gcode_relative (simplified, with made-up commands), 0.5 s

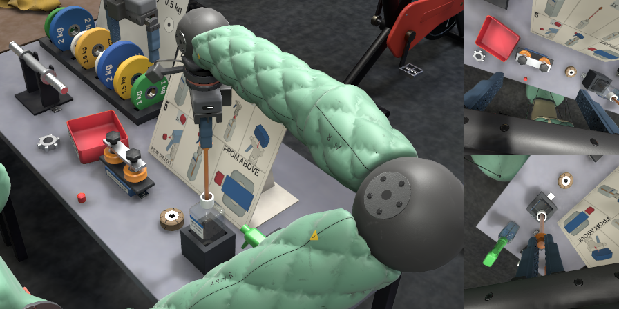R 526 -84 317, -1 0 -100, 64 77 -1, 11. L 610 201 360, 0 0 -100, 0 -100 0, 110. Camera -117 -721 1028, 57 51 -64, 67 -74 1

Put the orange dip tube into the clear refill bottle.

T1 G91 G1 X0.7 Y-0.8 Z-91.9 A0.0 B0.0 C0.0 S0.0
T2 G91 G1 X0.3 Y-0.1 Z-0.1
